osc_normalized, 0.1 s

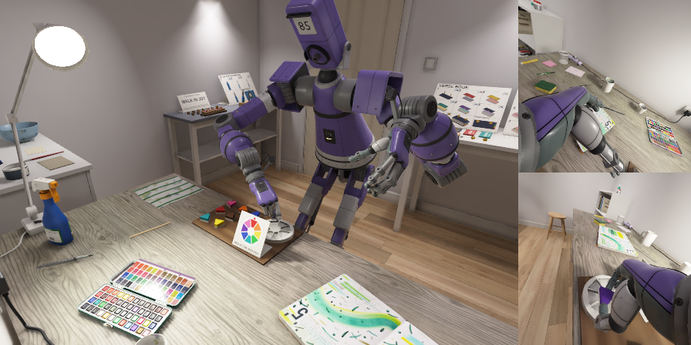R 453 42 798, -19 18 -97, 53 85 5, 15, tips 17 26 106, 17 67 108, 6 45 63, -10 43 56. L 483 324 1057, 47 -62 -62, -69 -70 18, 96, tips 15 12 123, 21 -106 124, 4 -106 125, -13 -107 122. Base. Camera 1134 571 1342, -69 -61 -40, -66 75 -1

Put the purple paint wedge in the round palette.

[0.022, 0.046, 0.000, 0.017, -0.005, 0.111, 1.00, 0.000, 0.000, 0.000, 0.000, 0.000, 0.000, 0.000, 0.000, 0.000, 0.000, 0.000, 0.000, 0.000, 0.000, 0.000, 0.000, 0.000, 0.000, -1.00, 0.000, 0.000, 0.000, 0.000, 0.000, 0.000, 0.000, 0.000, 0.000, 0.000, 0.000, 0.000, 0.000, 0.000, 0.000]
